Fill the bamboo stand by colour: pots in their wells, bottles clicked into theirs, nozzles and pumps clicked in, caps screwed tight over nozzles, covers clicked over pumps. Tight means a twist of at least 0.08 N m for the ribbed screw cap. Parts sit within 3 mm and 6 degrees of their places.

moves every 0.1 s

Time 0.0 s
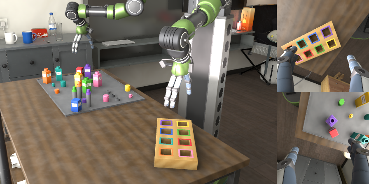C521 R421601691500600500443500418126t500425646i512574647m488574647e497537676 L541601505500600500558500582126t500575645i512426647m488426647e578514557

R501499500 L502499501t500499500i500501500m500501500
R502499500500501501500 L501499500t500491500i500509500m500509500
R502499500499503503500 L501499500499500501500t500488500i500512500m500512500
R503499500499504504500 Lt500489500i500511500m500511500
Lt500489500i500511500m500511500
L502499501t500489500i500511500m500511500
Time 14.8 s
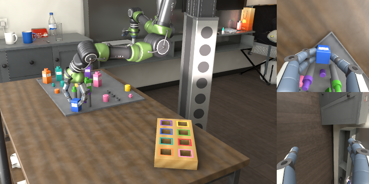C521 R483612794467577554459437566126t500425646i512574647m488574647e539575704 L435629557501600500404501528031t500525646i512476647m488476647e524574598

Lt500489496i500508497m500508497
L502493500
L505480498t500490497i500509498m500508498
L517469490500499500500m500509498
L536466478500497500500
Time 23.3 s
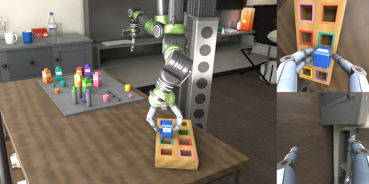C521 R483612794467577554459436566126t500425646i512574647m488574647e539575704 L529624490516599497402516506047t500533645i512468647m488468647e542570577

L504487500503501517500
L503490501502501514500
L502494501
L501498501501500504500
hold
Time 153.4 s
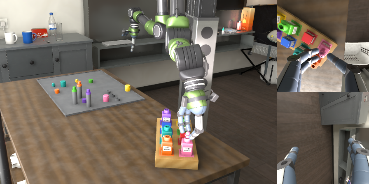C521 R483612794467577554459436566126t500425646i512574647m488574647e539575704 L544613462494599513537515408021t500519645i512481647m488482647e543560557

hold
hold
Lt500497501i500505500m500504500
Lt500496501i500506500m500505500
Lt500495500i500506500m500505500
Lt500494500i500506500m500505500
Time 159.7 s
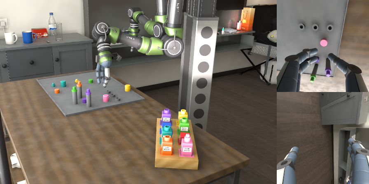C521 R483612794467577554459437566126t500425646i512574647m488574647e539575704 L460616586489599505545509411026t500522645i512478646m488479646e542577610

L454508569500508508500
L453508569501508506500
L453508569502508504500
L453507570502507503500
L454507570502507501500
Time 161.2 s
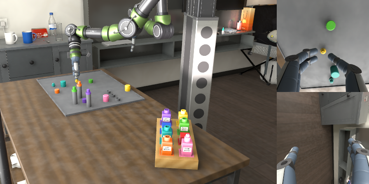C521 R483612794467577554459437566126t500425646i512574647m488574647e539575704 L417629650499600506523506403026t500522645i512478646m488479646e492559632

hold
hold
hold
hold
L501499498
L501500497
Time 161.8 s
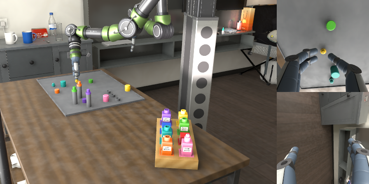C521 R483612795467577554459437566126t500425646i512574647m488574647e539575704 L417630650498600506523506403026t500522645i512478646m488479646e493559631

hold
hold
hold
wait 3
L501503500
L501508500
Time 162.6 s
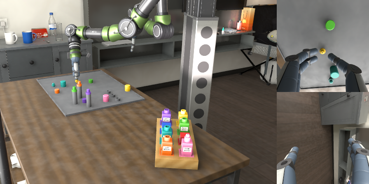C521 R483612795467577554459437566126t500425646i512574647m488574647e539575704 L417630649498600506523506403026t500522645i512478646m488479646e493559631

L501513501
L501515500
L501514500
L501510499
L501505499
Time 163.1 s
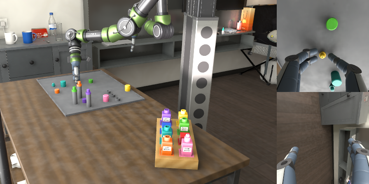C521 R483612795467577554459437566126t500425646i512574647m488574647e539575704 L417636649499600506523506403026t500522645i512478646m488479646e491558632

hold
hold
Lt500497500i500504500m500504500
Lt500496500
Lt500496500i500504500m500505500
Lt500496500i500504500m500505500
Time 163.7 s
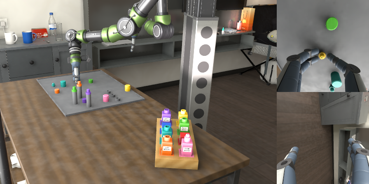C521 R483612794467577554459437566126t500425646i512574647m488574647e539575704 L417636649499600506523506403019t500519645i512482646m488483646e491557632

Lt500496500i500504500m500504500
Lt500495500i500504500m500505500
Lt500495500i500504500m500505500
Lt500501500i500505500m500500499
Lt500497499i500501499m500502499
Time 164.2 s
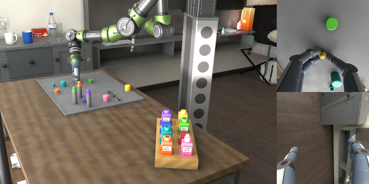C521 R483612794467577554459437566126t500425646i512574647m488574647e539575704 L417636649498600506523506403012t500516646i512486647m488487647e491557632

Lt500494497i500503498m500504498
Lt500491497i500504498m500506498
Lt500493498m500505499
L501497499
L504488495t500495498m500505498
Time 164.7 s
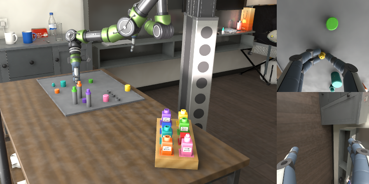C521 R483612795467577554459437566126t500425646i512574647m488574647e539575704 L417636649499600506523506403010t500514645i512486646m488487647e491558632

L509478489
L521473472500499500500
L533475456
L543481443501498502500t500493497i500506498m500506498
L548486438501499504500
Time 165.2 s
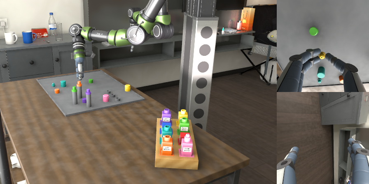C521 R483612795467577554459437566126t500425646i512574647m488574647e539575704 L426627637498600506524507403010t500514645i512486646m488488646e505567623

L549489436500499504500
L550490436499499501500
L549490437499498498500
L549491438499498496500
L550491439499499496500
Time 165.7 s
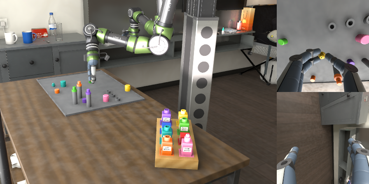C521 R483612794467577554459437566126t500425646i512574647m488574647e539575704 L447622609496600507526507404010t500514645i512486646m488488646e530576612

L551491440499499497500
L552490441
L553490441499499500500
L554490442499499500500
L554490443499498500500
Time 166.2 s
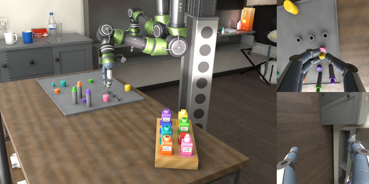C521 R483612794467577554459437566126t500425646i512574647m488574647e539575704 L470618583498600506528507404010t500514645i512486646m488488646e550576612

L555490444
L556491444
L557491445499499499500
L557491446
L558490447499498500500
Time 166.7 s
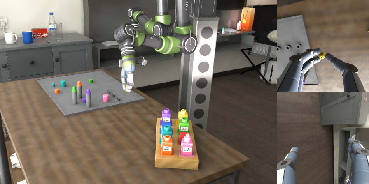C521 R483612794466577554459437566126t500425646i512574647m488574647e539575704 L494614559498600507529507405010t500514645i512486646m488488646e558575621

L558490447
L559491448
L560491448499499499500
L561491448
L561491448499499499500
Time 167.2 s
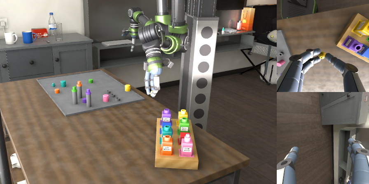C521 R483612794467577554459437566126t500425646i512574647m488574647e539575704 L520609536497600507531507405010t500514645i512486646m488488646e550575625

L561492449499499499500
L559494451
L552500458499499499500t500494498i500507497
L541507467499499500500
L526512480
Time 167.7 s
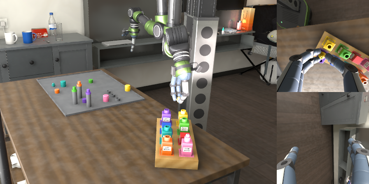C521 R483612794466577554459437566126t500425646i512574647m488574647e539575704 L544608517498600506533507406010t500514645i512487646m488488646e544577612

L513512490
L504508496t500495498i500505498
Lt500496499i500504499m500504499
hold
hold
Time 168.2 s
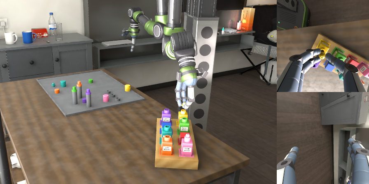C521 R483612794467577554459437566126t500425646i512574647m488574647e539575704 L547612514498600506533506406011t500515645i512487646m488488646e544577611

hold
hold
hold
L500500502
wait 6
L501502500501500499500
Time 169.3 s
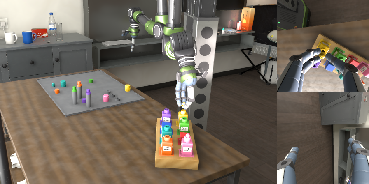C521 R483612794467577554459437566126t500425646i512574647m488574647e539575704 L547612515498600506533506406011t500515645i512487646m488488646e544577611

L501505500
L500507500
L500507500
L500505500
L501504500
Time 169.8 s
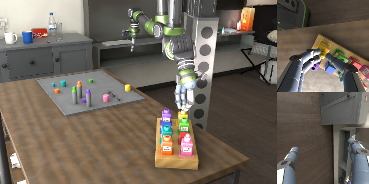C521 R483612794467577554459437566126t500425646i512574647m488574647e539575704 L547615514499600507533507406011t500515645i512487646m488488646e544577611

hold
hold
L500500501
hold
hold
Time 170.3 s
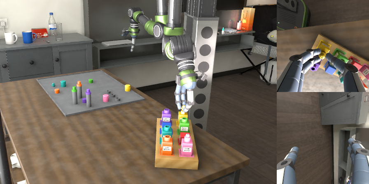C521 R483612794467577554459437566126t500425646i512574647m488574647e539575704 L547615514499600507533507406011t500515645i512487646m488488646e544577611

Lt500498499i500502499m500502499
Lt500499500i500500501m500500501
Lt500501500i500498500m500498500
Lt500503500i500497500m500497500
Lt500504500i500496500m500496500
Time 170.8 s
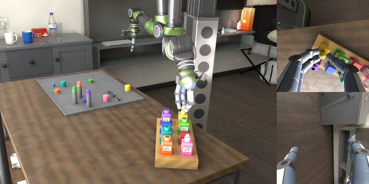C521 R483612794467577554459437566126t500425646i512574647m488574647e539575704 L547615515499600507533507406015t500517645i512484646m488486647e544577612

Li500497500m500497500
Lm500496500
Li500499500
L501498500502500501500i500499500
L502497498506500503500
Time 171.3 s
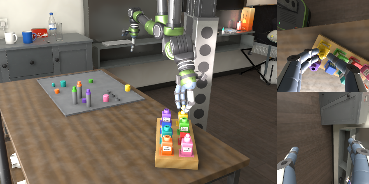C521 R483612794467577554459437566126t500425646i512574647m488574647e539575704 L547615515498600508533508406021t500520645i512482646m488481647e544577611

L502495498507500504500
L502495498
L501495500
L500497500501499500500
L500498501
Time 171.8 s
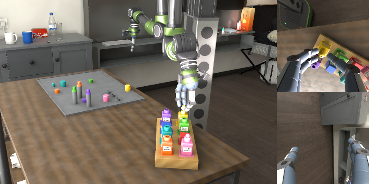C521 R483612794467577554459436566126t500425646i512574647m488574647e539575704 L547613514495599514533515407021t500520645i512481646m488481647e544577607

hold
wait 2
Lt500495500i500505500m500506500
hold
Lt500495500i500505500m500506500
Lt500495500i500505500m500506500
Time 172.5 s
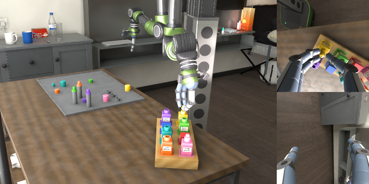C521 R483612794467577554459437566126t500425646i512574647m488574647e539575704 L547613514495599514533515407012t500515646i512486646m488486647e544577606

Lt500495500i500505500m500506500
Lt500495500i500505500m500506500
Lt500500499i500505500m500507499
Lt500501499i500506499
Lt500496499i500502499m500503499
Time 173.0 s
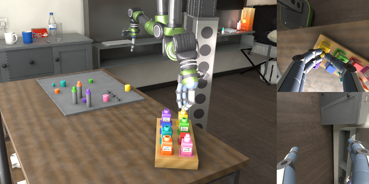C521 R483612794467577554459437566126t500425646i512574647m488574647e539575704 L547613514495599514533515407005t500514646i512491647m488492647e544577606

Lt500492498i500503498m500505498
Lt500489496i500506497m500507496
Lt500490496i500507497m500509496
L501501501500497500500t500490496m500508496
L501501501500491500500
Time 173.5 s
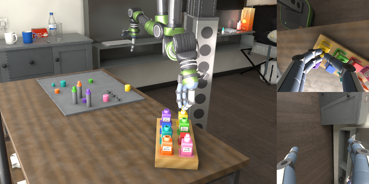C521 R483612794467577554459437566126t500425646i512574647m488574647e539575704 L547613514495599514534515407003t500511645i512490647m488492647e544577606

L501502501500485500500
L501503501500481500500
L501503501500479500500
L501504501500478500500
L501506501500478500500
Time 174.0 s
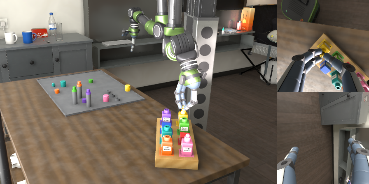C521 R483612794467577554459437566126t500425646i512574647m488574647e539575704 L548613514491599512558514420002t500510645i512490647m488491648e544576605

L501507502500478500500
L501510502500481500500
L501513502501486500500
L501516503501492500500
L501519503501496500500
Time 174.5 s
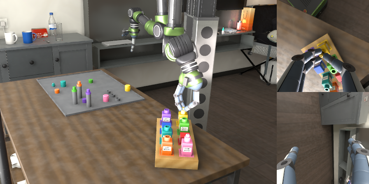C521 R483612795467577554459437566126t500425646i512574647m488574647e539575704 L548615514488599508576514437002t500509644i512489647m488490647e544576604

L500519504
L500520504
L500517503
L500512502
L500509502
